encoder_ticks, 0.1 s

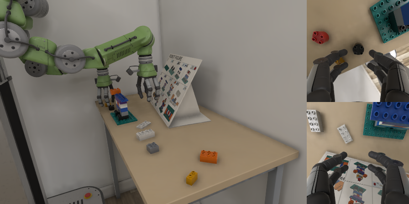R joints -10 -15 68 53 130 134 42, 491 -125 110, 0 0 -100, -15 99 0, 49, tips 18 -32 146, 18 33 146, -18 33 146, -18 -33 146. L joints -16 -42 55 89 134 128 -150, 341 126 45, 0 0 -100, -50 -86 -1, 50, tips 18 33 147, 18 -33 147, -18 -33 147, -18 33 146. Torso joints 722. Base. Camera 199 -948 363, 34 89 -31, 92 -38 -8
1935,1879,2823,2646,3528,3577,2520,49,18,-32,146,18,33,146,-18,33,146,-18,-33,146,1869,1574,2675,3058,3575,3501,341,50,18,33,147,18,-33,147,-18,-33,147,-18,33,146,722,0,0,2048

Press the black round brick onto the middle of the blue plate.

1975,1871,2822,2649,3534,3569,2489,50,19,-32,146,18,33,146,-18,33,146,-18,-33,146,1865,1590,2642,3051,3599,3462,369,40,18,28,147,18,-27,147,-18,-27,147,-18,28,146,722,0,0,2048
